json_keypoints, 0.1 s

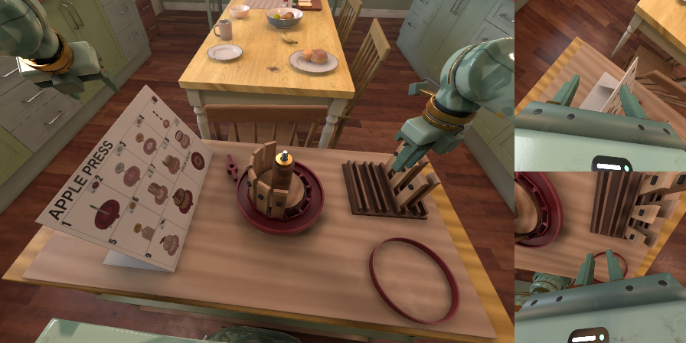R 506 -279 234, 0 1 -100, 45 -89 -1, 23. L 557 424 334, 52 24 -82, 43 -90 1, 72. Base. Head 7 52. Camera 161 9 597, 62 7 -78, 12 -99 0
{"right": {"points": [506.3, -280.3, 353.8, 496.3, -260.0, 234.1, 515.3, -298.0, 233.6]}, "left": {"points": [494.3, 395.2, 432.5, 576.5, 382.3, 334.5, 537.0, 465.6, 333.8]}, "base": [0.0, 0.0, 0.000], "head": [0.118, 0.902]}

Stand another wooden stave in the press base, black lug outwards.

{"right": {"points": [516.2, -318.5, 346.3, 509.6, -296.8, 226.5, 522.1, -337.4, 226.0]}, "left": {"points": [494.4, 395.2, 432.6, 576.5, 382.4, 334.5, 537.0, 465.7, 333.9]}, "base": [0.1, 0.0, 0.000]}
